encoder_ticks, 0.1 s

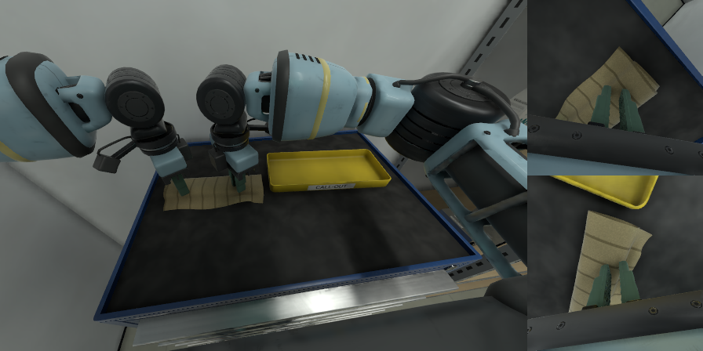R joints 126 11 -90 90 99 -92 -40, 478 13 39, 1 0 -100, -88 -48 -1, 13. L joints 133 35 -99 105 102 -87 7, 485 145 38, 1 0 -100, 88 48 1, 14. Torso joints 407. Base. Camera 192 -10 354, 69 -9 -72, -13 -99 0
3476,2169,1029,3070,3169,1003,1598,13,3556,2447,924,3237,3212,1055,2128,14,407,0,0,2048

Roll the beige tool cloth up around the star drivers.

3469,2169,1026,3074,3164,1008,1601,14,3549,2449,922,3242,3206,1060,2131,14,407,0,0,2048
